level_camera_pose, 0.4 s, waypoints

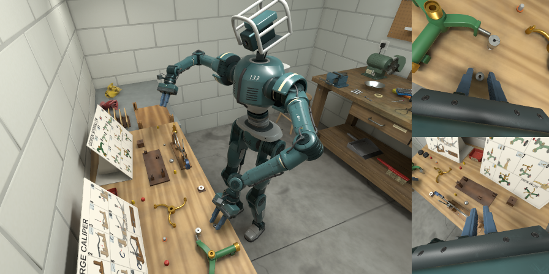R -261 619 1187, -27 72 -64, -91 1 40, 13. L 20 871 578, -44 84 -31, -57 0 82, 32. Base. Camera 896, -1 58 81, 100 2 0
R435655547473572436409501540013 L505718394456584469443500582032 B500500500

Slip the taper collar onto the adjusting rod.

L505721395455584469442499581032
